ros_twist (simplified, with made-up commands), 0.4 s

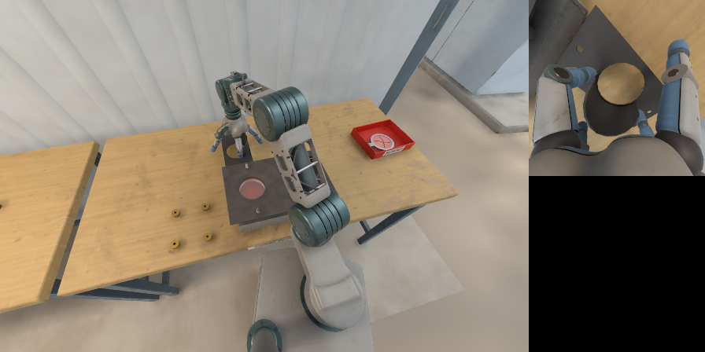R 572 362 80, 0 0 -100, 93 36 0, 96, tips 0 -56 157, 107 0 151, 0 59 157, -101 0 154. Base. Head 7 55. Camera 11 173 685, 56 7 -82, 13 -99 0

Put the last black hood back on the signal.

twist: {linear: {x: -0.006, y: -0.003, z: 0.175}, angular: {x: 0.00, y: 0.00, z: 0.00}}
gripper: {position: 0.081}
thumb: {thumb_x: 0.000, thumb_y: 0.000, thumb_z: 0.000}
index: {index_x: 0.003, index_y: 0.000, index_z: -0.003}
middle: {middle_x: 0.000, middle_y: 0.000, middle_z: 0.000}
ring: {ring_x: 0.005, ring_y: 0.000, ring_z: 0.001}
cmd_vel: {linear: {x: 0.000, y: 0.000}, angular: {z: 0.000}}
head: {pan: 0.00, tilt: 0.00}
